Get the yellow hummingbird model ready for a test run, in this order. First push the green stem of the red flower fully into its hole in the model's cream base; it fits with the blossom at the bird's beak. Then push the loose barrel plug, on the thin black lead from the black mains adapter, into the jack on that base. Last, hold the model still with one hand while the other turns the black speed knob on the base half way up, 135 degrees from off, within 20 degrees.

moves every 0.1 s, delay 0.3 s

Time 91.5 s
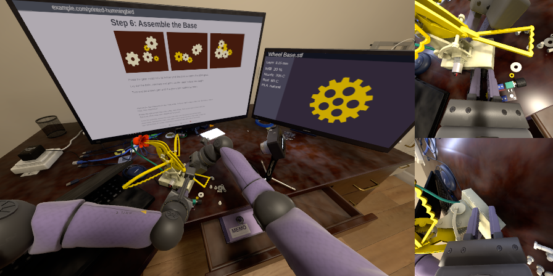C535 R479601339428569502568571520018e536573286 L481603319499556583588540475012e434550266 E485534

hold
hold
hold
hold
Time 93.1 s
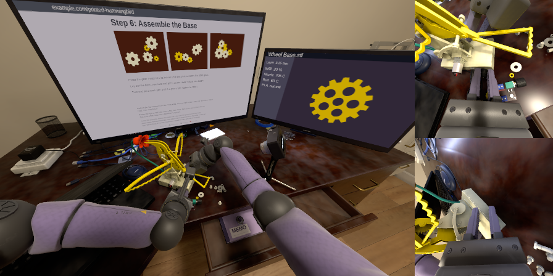C535 R479601339428569502568571520018e536573286 L481603319499556583588540475012e434550266 E485534

hold
hold
hold
hold
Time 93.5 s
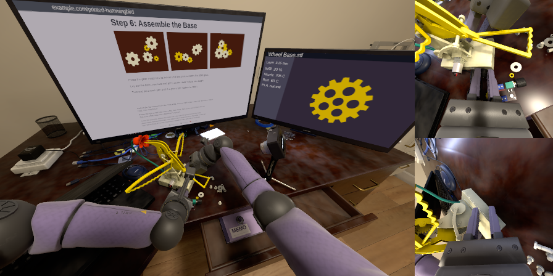C535 R479601339428569502568571520018e536573286 L481603319499556583588540475012e434550266 E485534

hold
hold
hold
hold
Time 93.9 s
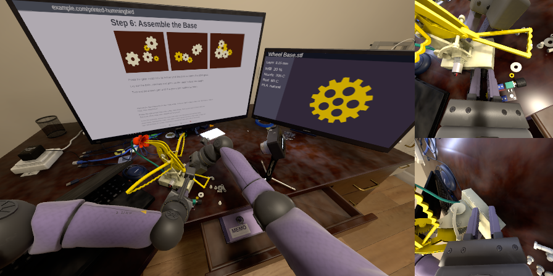C535 R479601339428569502568571520018e536573286 L481603319499556583588540475012e434550266 E485534

hold
hold
hold
hold
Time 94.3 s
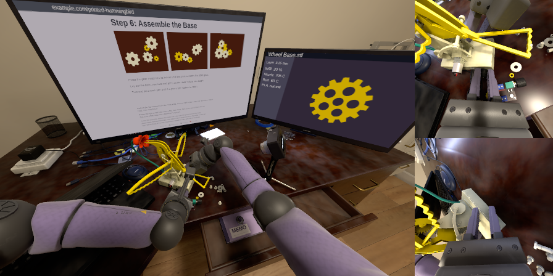C535 R479601339428569502568571520018e536573286 L481603319499556583588540475012e434550266 E485534

hold
hold
hold
hold
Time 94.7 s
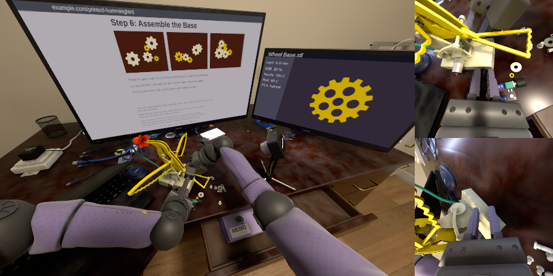C535 R479601339428569502568571520018e536573286 L481603319499556583588540475012e434550266 E485534

hold
hold
hold
hold
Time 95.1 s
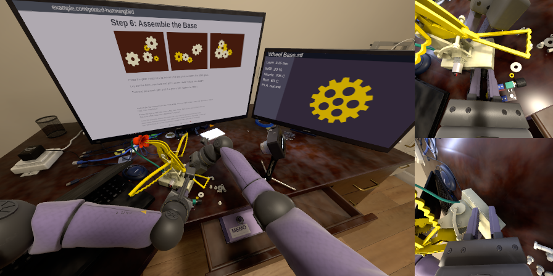C535 R479601339428569502568571520018e536573286 L481603319499556583588540475012e434550266 E485534

hold
hold
hold
hold
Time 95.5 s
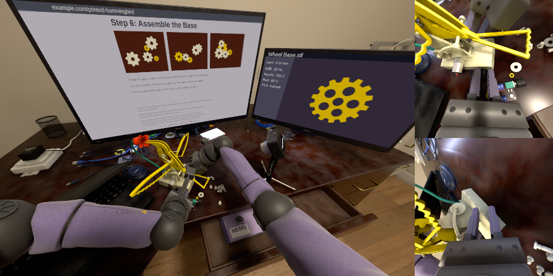C535 R479601339428569502568571520018e536573286 L481603319499556583588540475012e434550266 E485534

hold
hold
hold
L500500499500500500510
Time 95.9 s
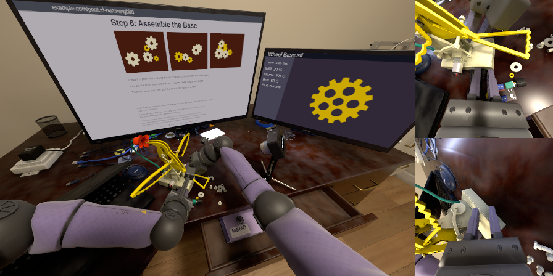C535 R479601339428569502568571520018e536573286 L481603319499556583588540475012e434550266 E485534

L500500499500500500506
hold
hold
hold
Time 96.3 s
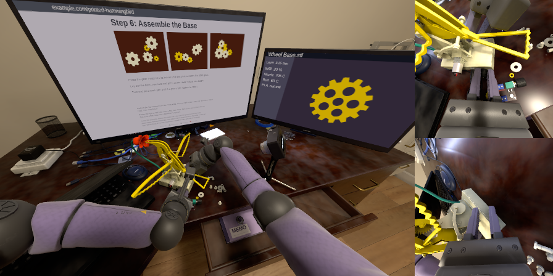C535 R479601339428569502568571520018e536573286 L481603319499556583588540475013e434550266 E485534

L500498499499500495500
L500497499496500488500
L499498499495500484500
L499499499495500483500
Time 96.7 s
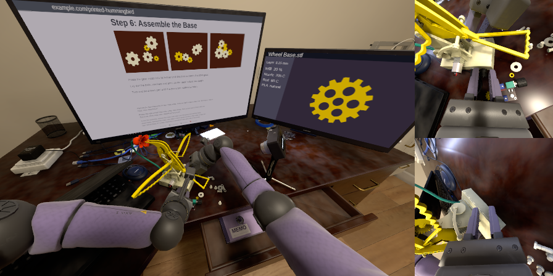C535 R479601339428569501568571520018e536573286 L481603319499556583588539474018e433550266 E485534

L499500499495500483500
L499500499495501484500
L500500499496501487500
L500500499497500492500
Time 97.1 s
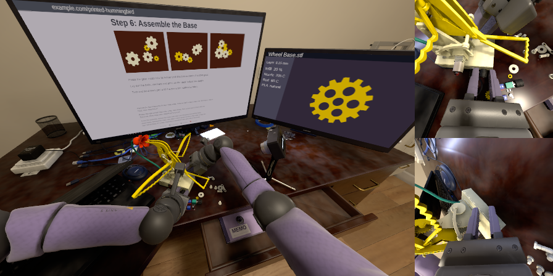C535 R479601339428569501568571520018e536573286 L481602319513561578595515473018e427551261 E485534

hold
L500499500500500499500
L500499500500500500482
L500500499500500500500
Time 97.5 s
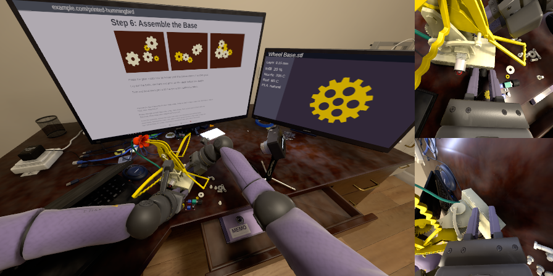C535 R479601339428569501568571520018e536573286 L480603319524562575596497472018e424551259 E485534

hold
hold
hold
L501500498502500506500
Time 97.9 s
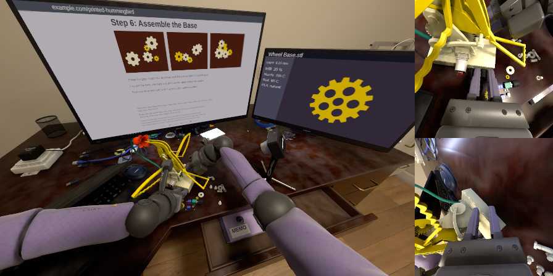C535 R479601339428569501568571520018e536573286 L480603319524562575596497472012e424551259 E485534

L501500498504500513500
L502500498505500516500
L502500499505500518500
L502500499505501518500
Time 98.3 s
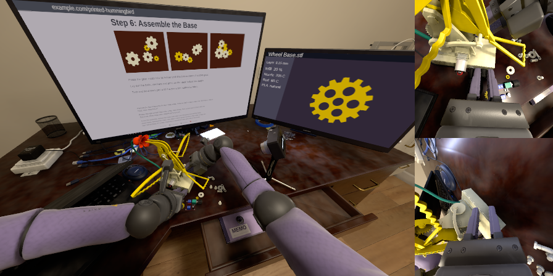C535 R479601338428569501568571520018e536573286 L480603319520561577596504472012e426551260 E485534

L502500499506501518500
L502500499505500514500
L501500499502500508510
L501500499501501504506
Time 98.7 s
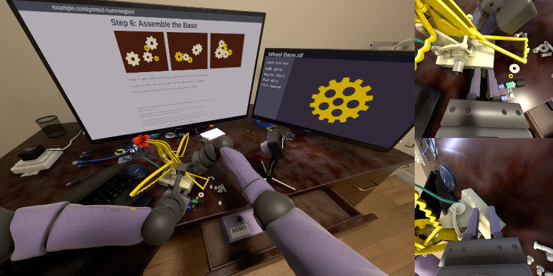C535 R479601339428569501568571520018e536573286 L481603319504558581591532474012e432551265 E485534

hold
hold
hold
L499499499498500495500
